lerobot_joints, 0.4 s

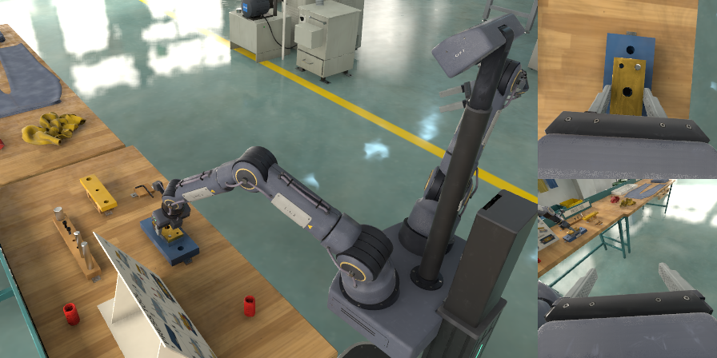R joints 69 -2 -14 94 54 99 60, 270 -494 387, 78 45 -43, 50 -86 0, 110. L joints 10 57 -20 61 19 34 140, 686 382 62, 45 -5 -89, -10 -99 0, 56. Torso joints 578. Base. Camera -372 951 1087, 59 -57 -58, -69 -73 2
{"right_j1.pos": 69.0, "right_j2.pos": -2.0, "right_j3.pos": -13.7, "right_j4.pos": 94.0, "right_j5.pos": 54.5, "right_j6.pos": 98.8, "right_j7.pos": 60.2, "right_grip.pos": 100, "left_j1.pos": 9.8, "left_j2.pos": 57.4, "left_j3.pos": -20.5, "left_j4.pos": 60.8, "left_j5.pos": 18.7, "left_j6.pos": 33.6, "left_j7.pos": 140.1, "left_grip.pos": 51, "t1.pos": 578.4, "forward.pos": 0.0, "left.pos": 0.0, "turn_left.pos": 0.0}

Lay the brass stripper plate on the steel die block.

{"right_j1.pos": 68.9, "right_j2.pos": -2.0, "right_j3.pos": -13.6, "right_j4.pos": 93.9, "right_j5.pos": 54.5, "right_j6.pos": 98.7, "right_j7.pos": 60.5, "right_grip.pos": 100, "left_j1.pos": 10.0, "left_j2.pos": 57.8, "left_j3.pos": -20.3, "left_j4.pos": 60.8, "left_j5.pos": 18.9, "left_j6.pos": 33.3, "left_j7.pos": 139.9, "left_grip.pos": 42, "t1.pos": 577.6, "forward.pos": 0.2, "left.pos": -0.1, "turn_left.pos": 0.0}
